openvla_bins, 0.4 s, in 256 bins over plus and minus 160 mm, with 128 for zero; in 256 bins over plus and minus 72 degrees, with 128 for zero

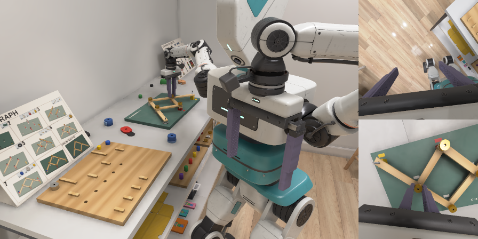R -46 -155 1717, 1 90 43, -73 31 -61, 25. L 160 96 573, 2 90 43, -57 -34 74, 128. Base. Camera 1442, -2 -90 -43

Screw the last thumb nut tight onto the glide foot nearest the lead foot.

128 128 128 128 128 128 79 128 128 128 128 128 128 255 128 128 128
